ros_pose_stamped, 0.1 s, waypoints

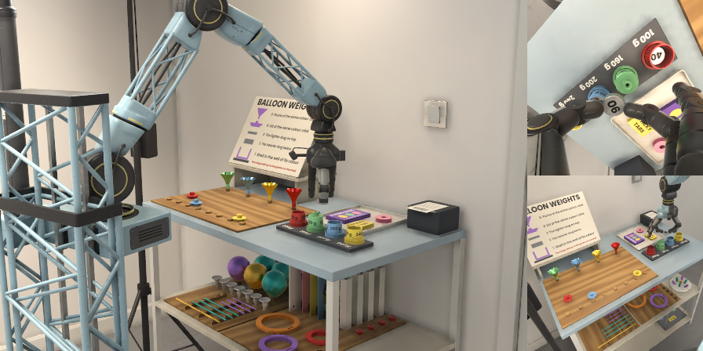R 609 -329 118, 0 1 -100, 84 55 0, 27, tips 0 -28 159, 30 95 176, 0 22 161, -30 99 175. Camera -1037 -1296 584, 79 57 -20, 58 -81 -1
pose: {position: {x: 0.6089, y: -0.3287, z: 0.1175}, orientation: {x: -0.475, y: -0.880, z: -0.002, w: 0.003}}
gripper: {position: 0.0269}
thumb: {thumb_x: 0.0000, thumb_y: -0.0281, thumb_z: 0.1586}
index: {index_x: 0.0303, index_y: 0.0950, index_z: 0.1763}
middle: {middle_x: 0.0000, middle_y: 0.0221, middle_z: 0.1608}
ring: {ring_x: -0.0303, ring_y: 0.0993, ring_z: 0.1749}

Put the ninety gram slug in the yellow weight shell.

pose: {position: {x: 0.5971, y: -0.3786, z: 0.1097}, orientation: {x: -0.475, y: -0.880, z: 0.002, w: -0.002}}
gripper: {position: 0.0131}
thumb: {thumb_x: 0.0000, thumb_y: -0.0199, thumb_z: 0.1544}
index: {index_x: 0.0303, index_y: 0.0949, index_z: 0.1764}
middle: {middle_x: 0.0000, middle_y: 0.0095, middle_z: 0.1547}
ring: {ring_x: -0.0303, ring_y: 0.0997, ring_z: 0.1747}
